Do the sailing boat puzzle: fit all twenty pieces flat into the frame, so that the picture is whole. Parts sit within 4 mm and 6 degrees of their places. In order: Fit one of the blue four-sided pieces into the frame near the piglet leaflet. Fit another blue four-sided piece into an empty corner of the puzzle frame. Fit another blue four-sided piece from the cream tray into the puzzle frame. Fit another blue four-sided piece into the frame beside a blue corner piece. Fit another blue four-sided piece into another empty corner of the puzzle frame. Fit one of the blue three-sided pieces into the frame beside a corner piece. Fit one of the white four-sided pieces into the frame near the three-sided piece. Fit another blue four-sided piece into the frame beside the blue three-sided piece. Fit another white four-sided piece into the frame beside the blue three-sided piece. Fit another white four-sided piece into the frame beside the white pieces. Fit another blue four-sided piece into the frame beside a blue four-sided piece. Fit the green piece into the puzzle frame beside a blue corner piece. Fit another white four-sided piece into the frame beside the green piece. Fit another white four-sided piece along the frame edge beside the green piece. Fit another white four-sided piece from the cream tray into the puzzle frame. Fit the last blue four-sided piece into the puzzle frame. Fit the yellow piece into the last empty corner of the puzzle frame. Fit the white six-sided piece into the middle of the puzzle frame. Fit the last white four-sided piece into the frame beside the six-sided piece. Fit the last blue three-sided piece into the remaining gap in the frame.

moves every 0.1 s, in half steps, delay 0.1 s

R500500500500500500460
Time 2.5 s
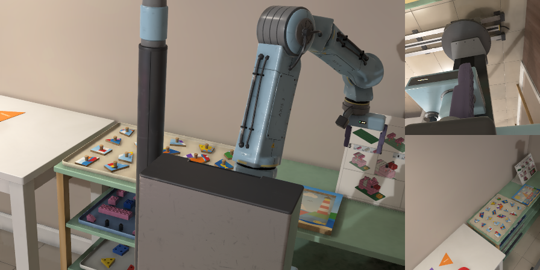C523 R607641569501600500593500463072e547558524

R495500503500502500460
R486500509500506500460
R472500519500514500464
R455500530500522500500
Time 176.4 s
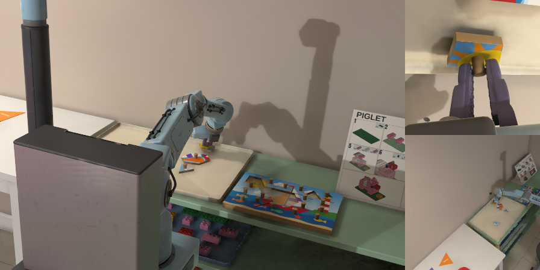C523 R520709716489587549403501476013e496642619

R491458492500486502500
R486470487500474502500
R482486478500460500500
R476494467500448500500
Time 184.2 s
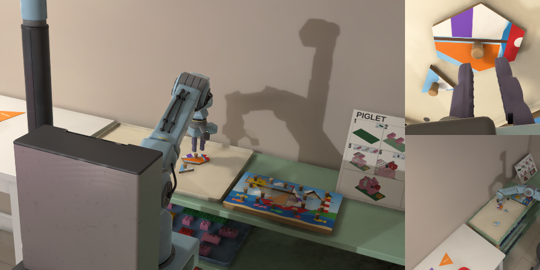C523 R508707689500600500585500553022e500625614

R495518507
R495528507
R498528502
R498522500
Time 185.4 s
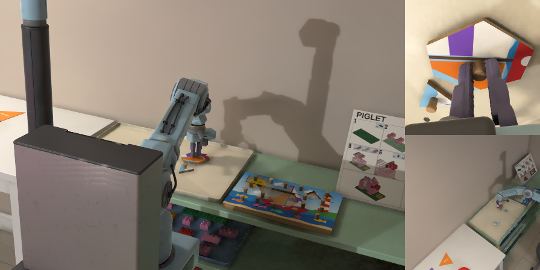C523 R507711690500600500585500553013e499629615

R505452495500504500500
R517458485500514500500
R530468473500526500500
R547484456500542500500
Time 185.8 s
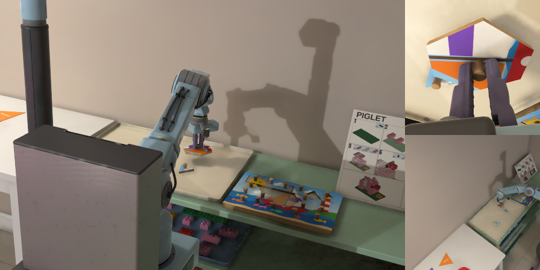C523 R511702687500600500590500543013e501620612

R562496443500554500500
R575500433500564500500
R580500428500570500500
R582498425500572500500
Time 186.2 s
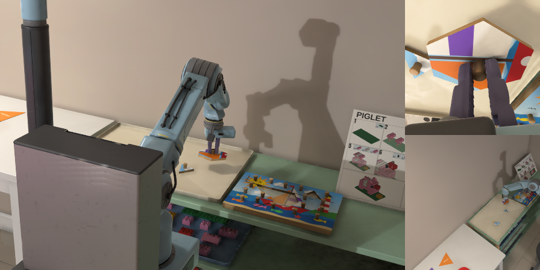C523 R526702673500600501600500498013e508609605

R585500423498574500500
R584500425498572500500
R582500427500572500500
R584498425500574500500
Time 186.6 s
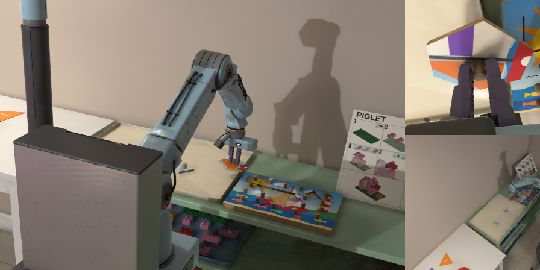C523 R547701654500600501579500439013e515602597

R584498425500572500500
R584500425500572500500
R587500423500572500500
R584500427500572500500
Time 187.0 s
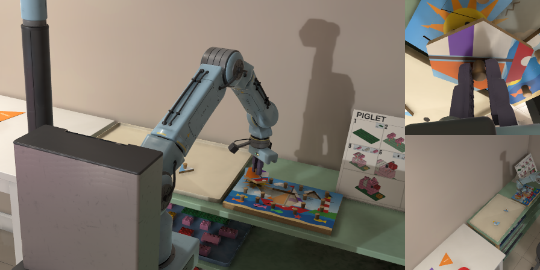C523 R563701639500600501541501409013e521599591

R579502432500568500500
R567504442498556500500
R553508451498544500500
R537510467500530500500
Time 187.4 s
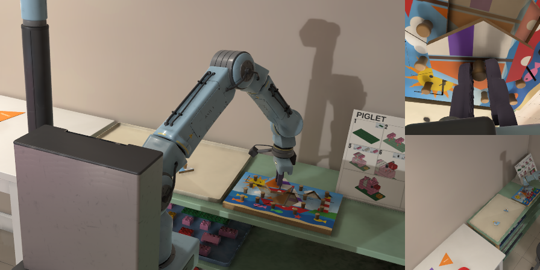C523 R578702626501600501497501400013e527600588

R524512480500520500500
R509508494
hold
hold
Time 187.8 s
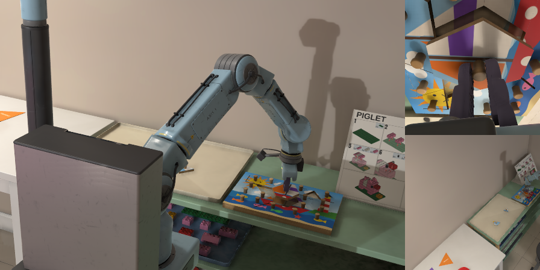C523 R581704623501600501488501401013e529601587

R500510500502500500500
R500520500502502500500
R502522500
R500518500
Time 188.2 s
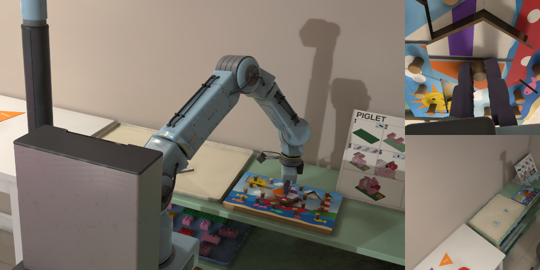C523 R582707623501600501487501401013e530603588

R500512500
R500508500
R500508500
R500508500
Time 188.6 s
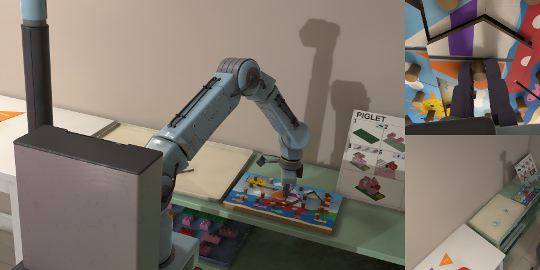C523 R582710623501600501488501401013e531604588

R502508498
R503508496
R503506496
R500504500
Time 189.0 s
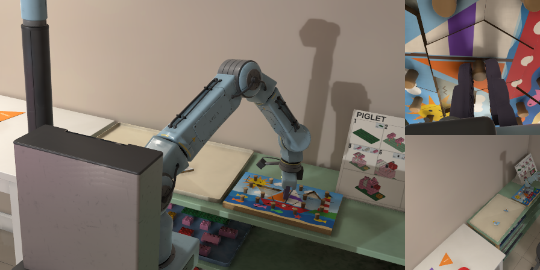C523 R582711622501600501488501401013e531605588

R500502500
hold
hold
R500500500500500500510
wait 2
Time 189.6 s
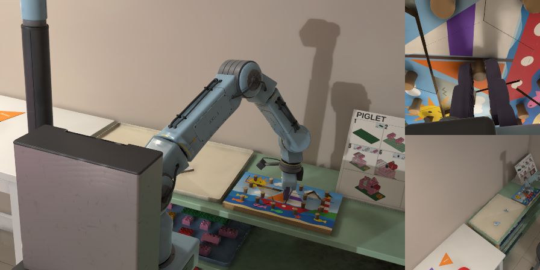C523 R582711623501600501488501401019e531605588

hold
R500498500
R500496502
R501490504
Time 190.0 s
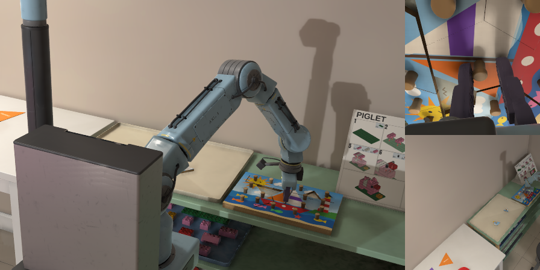C523 R582711623501600501487501401023e531605588

R502484502
R495478503
R487472505
R473472513
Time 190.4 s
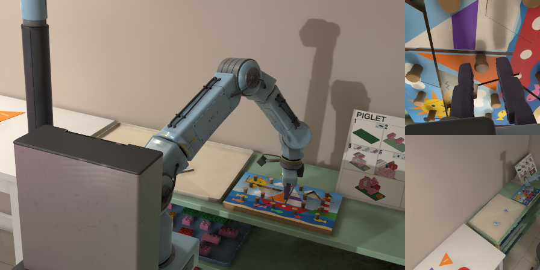C523 R581707623501600501487501401023e529602588

R457480520
R435490528
R419496537500498500500
R410500541
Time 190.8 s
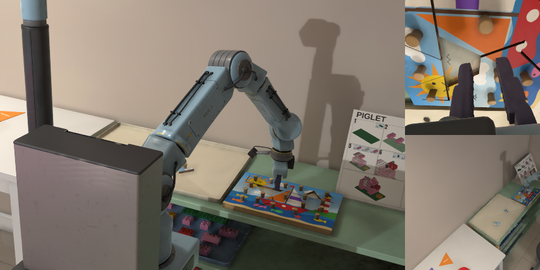C523 R570703629501600502488502401023e520598591

R406502542498498500500
R406500542
R405500544
R404500544
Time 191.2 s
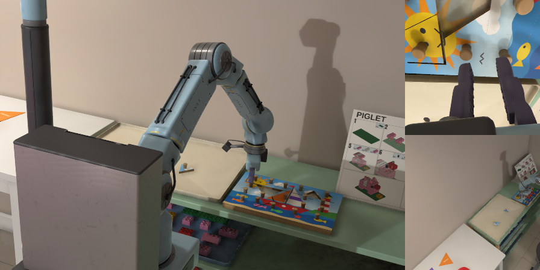C523 R549704639501600501489501401023e506596596

R404500544
R404500544500498502500
R404500544
R405500544500498500500
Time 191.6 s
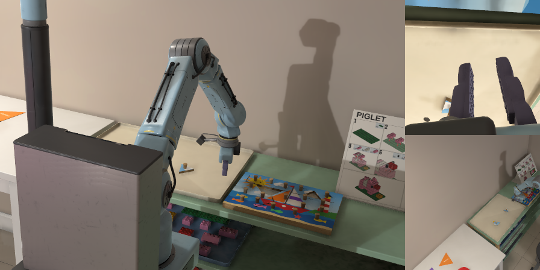C523 R528704648500600501490501401023e493596601

R405500544
R404502544
R404502542
R404500544500498500500
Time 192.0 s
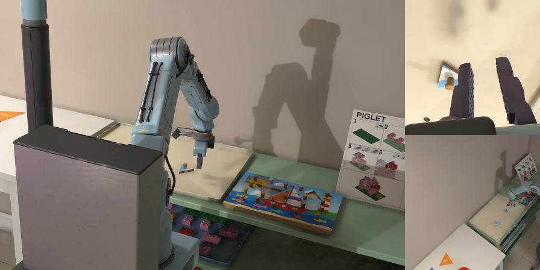C523 R507704658500600501490501400023e479598604

R404500544
R405502544
R405500544
R405500544500498500500
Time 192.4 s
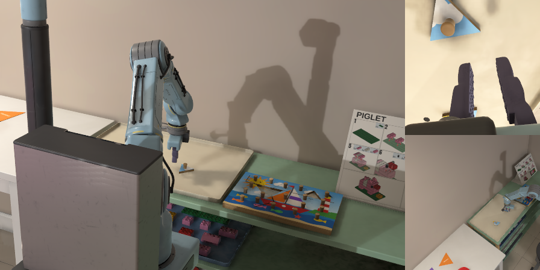C523 R485704668501600501491501400023e465603607

R405500544
R406500542
R404500544
R408502543500498502500
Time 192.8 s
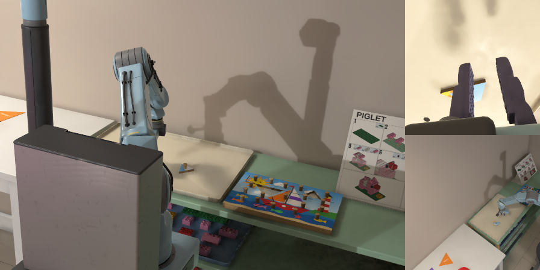C523 R464704678501600501492501400023e454611609

R419502539
R430502533
R450506525500500500500
R468512516
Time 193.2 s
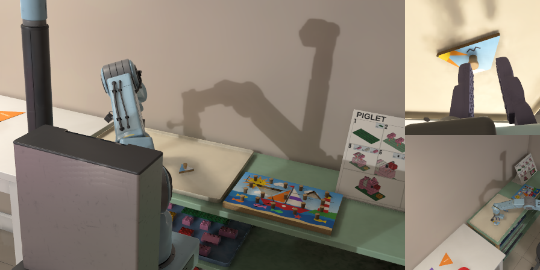C523 R447704686500600500493500400023e448621612

R484514507
R495510503
R500504502
hold
